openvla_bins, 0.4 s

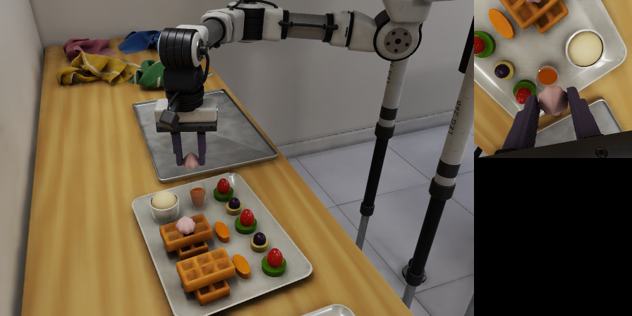R -92 0 843, 1 83 56, -100 2 0, 33. Base. Camera 583, -2 -84 -55

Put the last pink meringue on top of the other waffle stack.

143 175 67 128 128 128 77 128 128 128
